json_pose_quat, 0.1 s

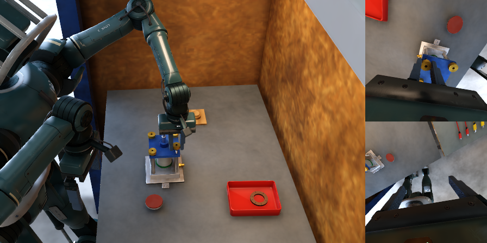R 299 -186 366, 0 0 -100, 0 -100 0, 110. L 436 187 154, -1 0 -100, -96 -28 0, 23. Base. Camera 610 -768 1105, -12 74 -66, 98 17 2
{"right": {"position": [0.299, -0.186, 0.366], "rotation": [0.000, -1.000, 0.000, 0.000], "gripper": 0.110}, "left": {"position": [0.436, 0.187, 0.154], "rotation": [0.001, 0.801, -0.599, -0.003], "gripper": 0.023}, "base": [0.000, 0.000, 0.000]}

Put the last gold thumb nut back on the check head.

{"left": {"position": [0.436, 0.187, 0.147], "rotation": [0.000, 0.801, -0.599, -0.003], "gripper": 0.000}}
